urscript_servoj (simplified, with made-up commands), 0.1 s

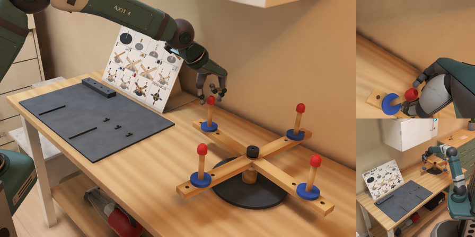R joints 60 26 91 26 -1, 386 -534 190, -1 0 -100, 51 -86 -1, 24, tips 15 19 124, 15 74 126, 6 43 73. Torso joints 474. Base. Camera -559 -531 655, 87 9 -49, 11 -99 1
servoj([1.0458, 0.4483, 1.5968, 0.4560, -0.0178])
rq_move(190)
set_thumb([0.015, 0.019, 0.124])
set_index([0.015, 0.074, 0.126])
set_middle([0.006, 0.043, 0.073])
set_torso([0.474])
set_base([0.000, 0.000, 0.0000])

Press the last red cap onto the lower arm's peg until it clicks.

servoj([1.0454, 0.4425, 1.5907, 0.4676, -0.0175])
set_thumb([0.016, 0.019, 0.124])
set_middle([0.006, 0.044, 0.073])
